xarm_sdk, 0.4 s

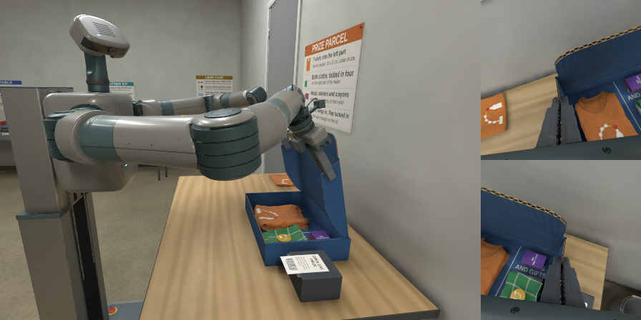R 747 -200 1058, 56 7 -83, 19 -98 5, 3. L 745 210 1058, 56 -6 -83, -18 -98 -5, 3. Base. Camera 386 -908 1302, 13 96 -26, 99 -13 1
right.set_servo_cartesian([747.0, -200.2, 1058.5, 176.7, -34.0, 12.8])
right.set_gripper_position(20)
left.set_servo_cartesian([744.8, 210.0, 1058.2, -176.7, -34.0, -12.3])
left.set_gripper_position(19)
base.move(0.0, 0.0, 0.0)

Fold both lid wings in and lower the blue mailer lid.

right.set_servo_cartesian([746.5, -185.1, 1057.5, 182.4, -34.1, -9.8])
right.set_gripper_position(34)
left.set_servo_cartesian([745.1, 195.0, 1057.2, -182.2, -33.8, 10.1])
left.set_gripper_position(32)
